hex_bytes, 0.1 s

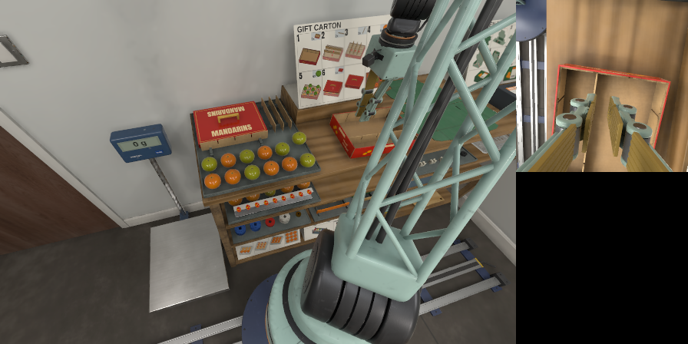R 383 496 655, 1 100 1, -20 0 98, 19. Camera 640, 0 79 61, 100 0 0

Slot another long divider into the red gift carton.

92B8378018058007E5E45
